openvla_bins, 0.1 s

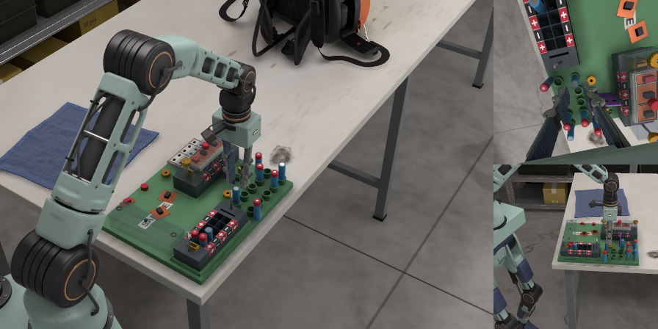R -21 28 1629, 1 76 66, -84 -35 41, 28. Base. Camera 2066, 0 -75 -66

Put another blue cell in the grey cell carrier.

128 132 131 128 128 128 51 128 128 128
